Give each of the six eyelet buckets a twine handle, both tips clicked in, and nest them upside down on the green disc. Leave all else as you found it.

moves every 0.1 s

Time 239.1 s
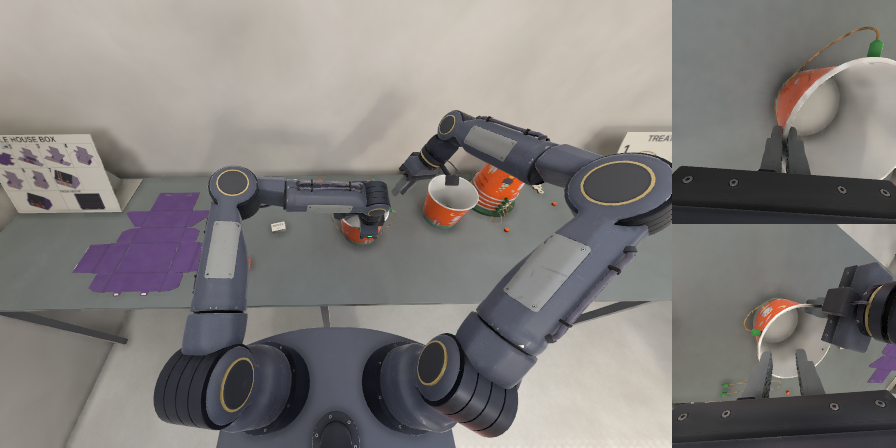C554 R548634374459591499419464454026e594558302 L525665360500597524502476597004e448593335 E500554

R497495497495506503500 L498478498500500499500
R496491496491512505500 L496459497500500497500
R495488495489516506500 L494453495501500494500e480480493
R495488495489516507500 L491463493501499490500
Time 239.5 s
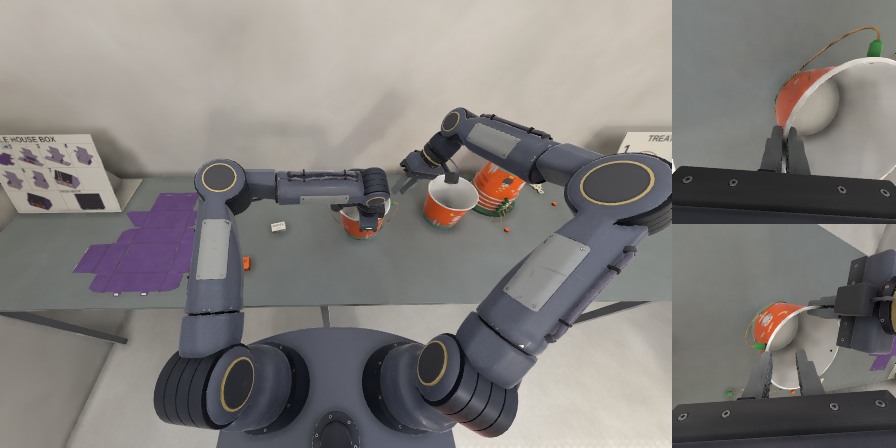C554 R547631373454589496416455469026e594558302 L524653359504597524501476597004e444586333 E500554

R495488495489516507500 L489468493500499488500
R495489495489515507500 L489468492500499487500
R495488495489515507500 L488469491500499488500e465495490
R495488495489516507500 L488471490500499487500
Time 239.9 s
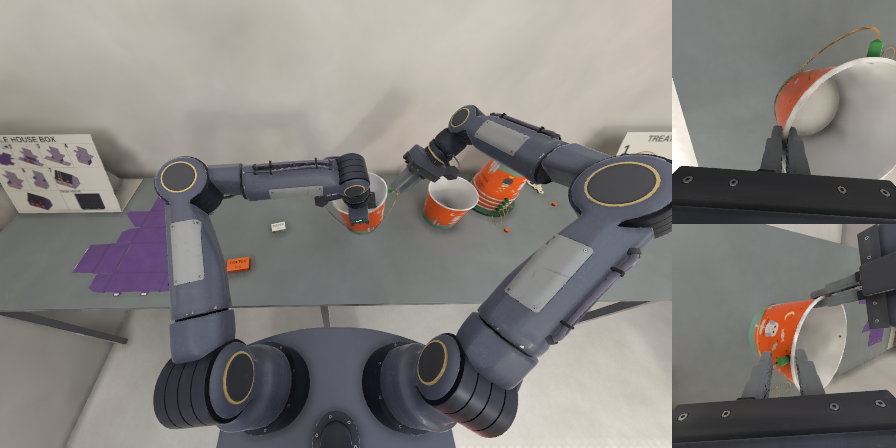C554 R545626371444583494417444496026e595558300 L519640356521595525495476597004e430582329 E500554

R495488496489516506500 L489479492500500487500
R495488496489516506500 L492486493500500488500
R496488496489516507500e505500495 L494491494500500488500
R496488496489516507500 L495493494500500487500
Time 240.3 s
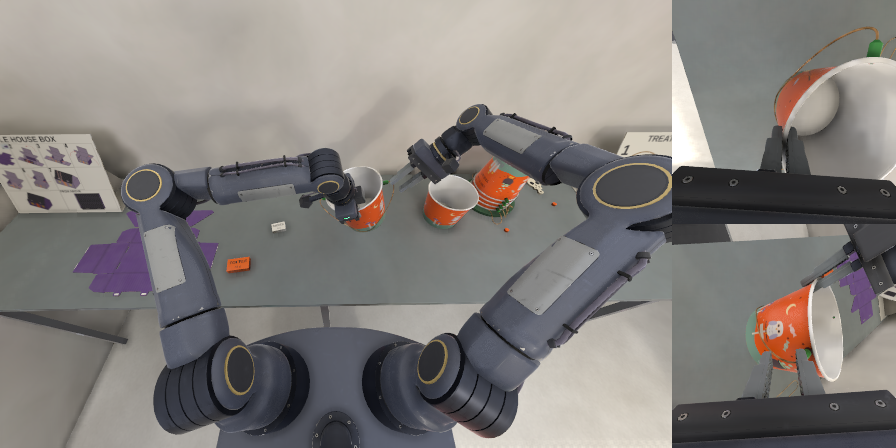C554 R544622370436576495425438524026e596557298 L516633353537590525491477597004e418583325 E500554

R496488496489516507500 L495495495500500487500
R495488496489515507500 L495496495500500487500
R496488496488514507500 L494496495500500487500
R496488496487513507500 L494495494500500487500e476521491
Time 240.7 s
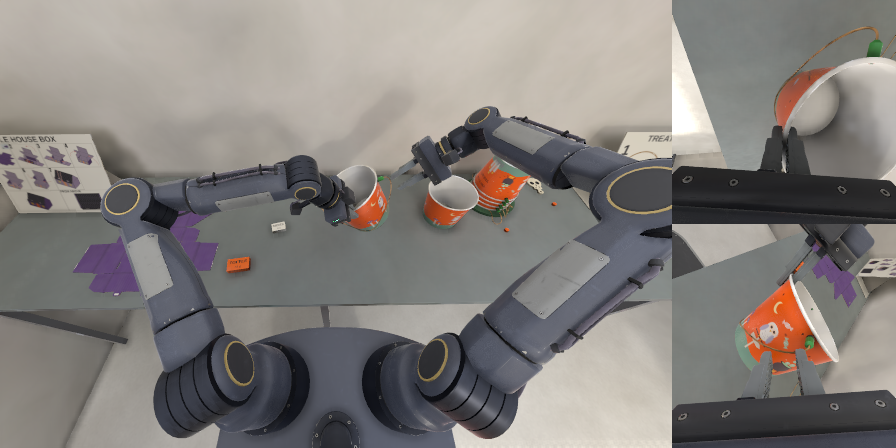C554 R542618369429570498437437546026e597555295 L515632351551583525487479597004e407589321 E500554

R496488495485511507500 L494496494500500488500
R495488495484510507500 L494496494500500488500
R496488496484510507500 L494496495500500488500
R496488495484510507500 L494496495500500487500
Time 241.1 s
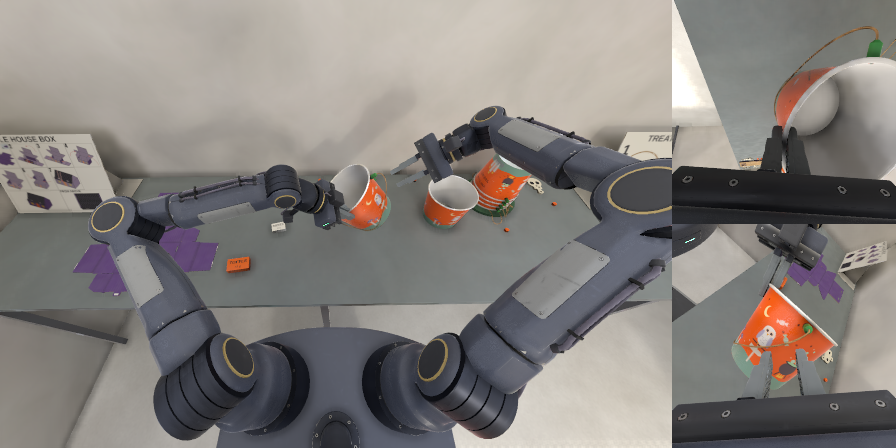C554 R540612367421561496454446571026e597555295 L512630349566571525483482597004e398597316 E500554

R496488495484510506500 L494496494500500487500
R496488495484510506500 L494496494500500487500
R496488495484510507500 L494495495500500488500e484529488
R496489495484510507500 L495496495500500488500
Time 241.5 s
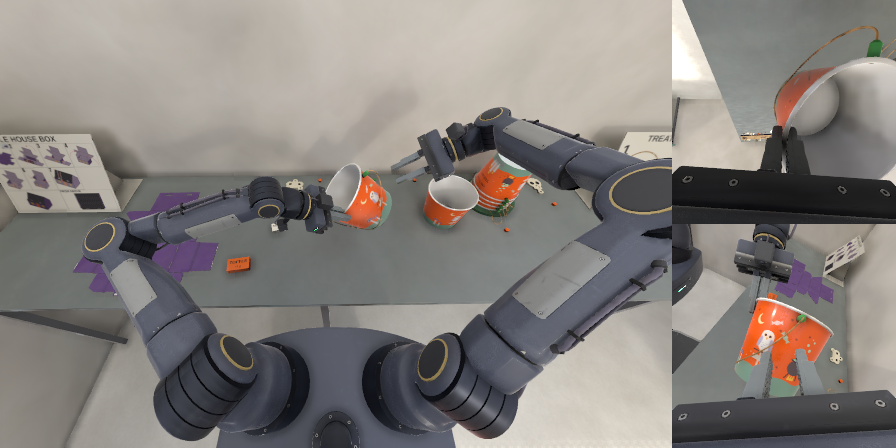C554 R539608366415552495470461587026e597554294 L509628348578558525480486597004e390607311 E500554

R497488496484509507500 L495496495500500487500
R497488496484510507500 L494496494501500487500
R497488497484510507500 L493495494500500487500
R496488496484510507500 L494495494500500488500
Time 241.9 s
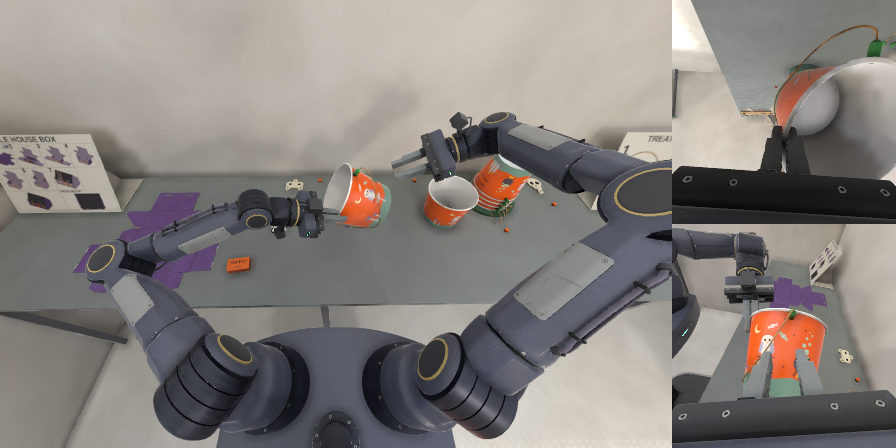C554 R538603365410542496487480597026e598554293 L507627346587543525478489597004e385620305 E500554

R496488496484510507500 L494496495500500488500
R494488496485509506500 L494496494501500487500e496537483
R479490496490506504500 L493495494500500487500e498540482
R461492495 L493495495500500487500
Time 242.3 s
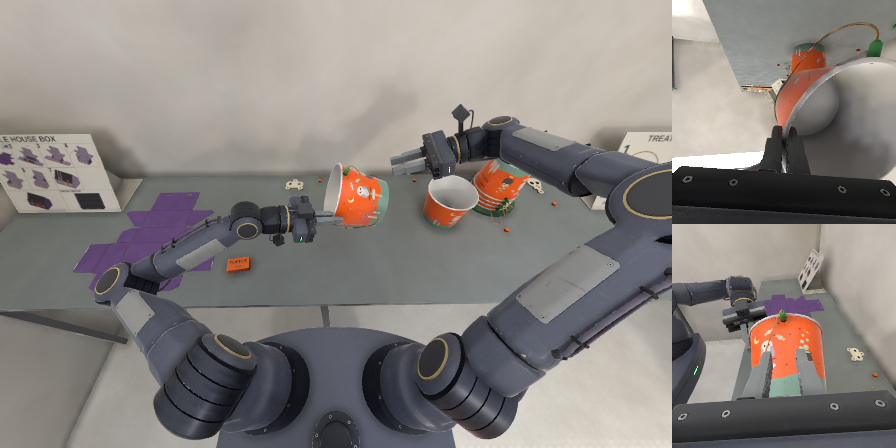C554 R534599364406534500500500600026e597552290 L504625344593527525476493597004e382633298 E500554

R450493494 L493495495500500487500
R449494494 L493496494501500488500
R450494494 L493495494501500488500
R455495495 L494495495500500488500
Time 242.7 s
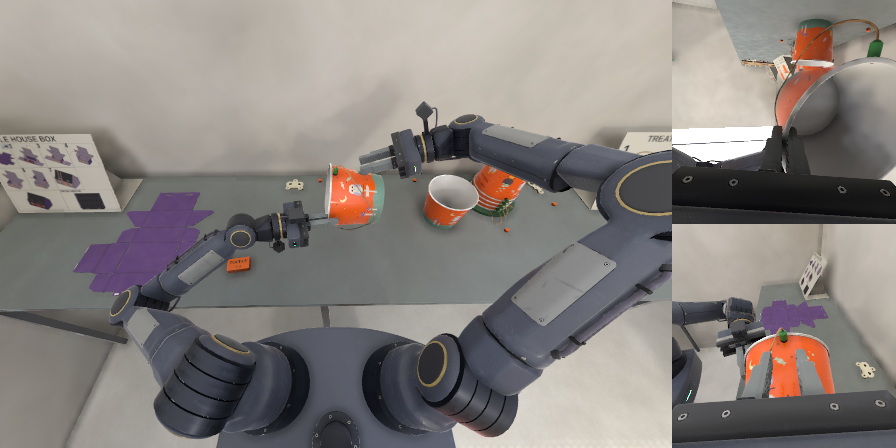C554 R513596362406534499499500600026e592549292 L502623342596510525475497597004e384648290 E500554

R471496497 L496497497500500492500
R488498498
hold
hold
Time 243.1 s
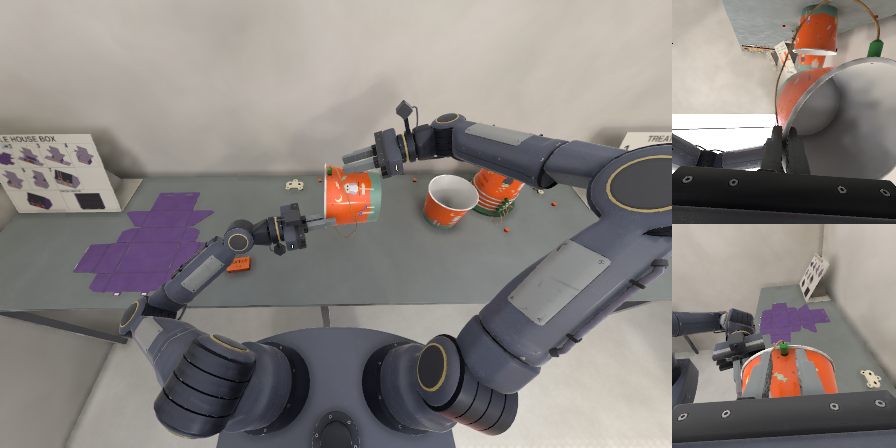C554 R506596361406534500500500600026e590549293 L501623342597503525475499597004e386654287 E500554

hold
hold
R501500498
R502499498 L501500498
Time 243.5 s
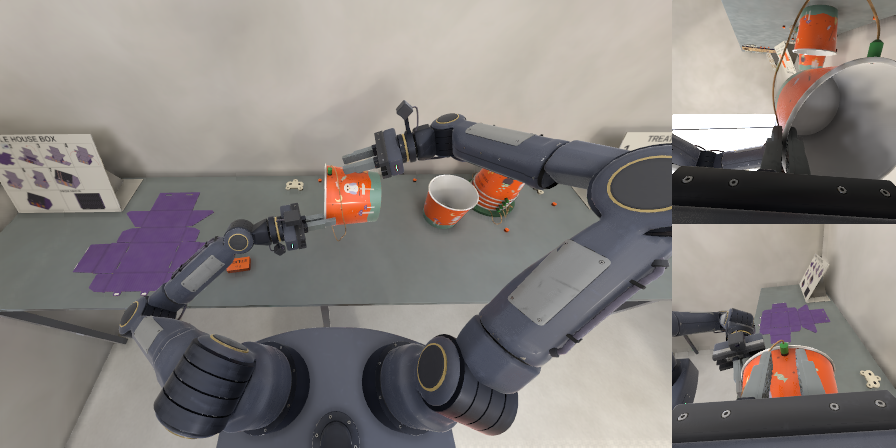C554 R506596361406534500500500600026e590549293 L501623342597504525475499597004e386654287 E500554

hold
R501499499
hold
hold
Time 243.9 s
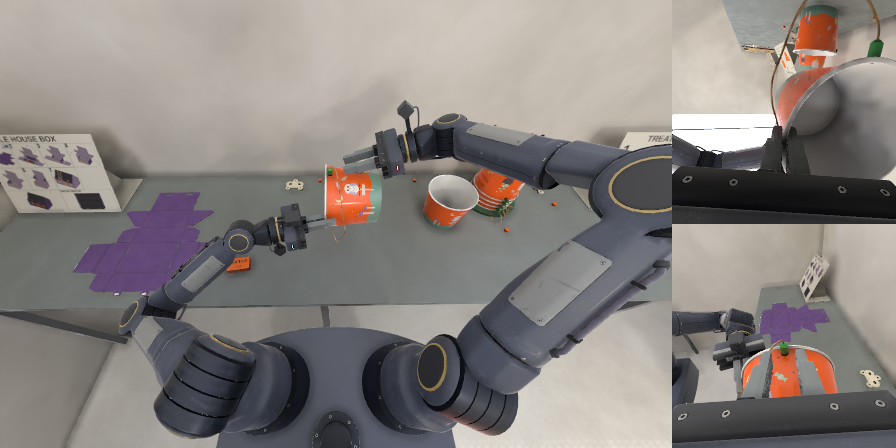C554 R506596361406534500500500600026e590548293 L501623341597504525475499597004e386654287 E500554

hold
hold
B500499500
B500493500
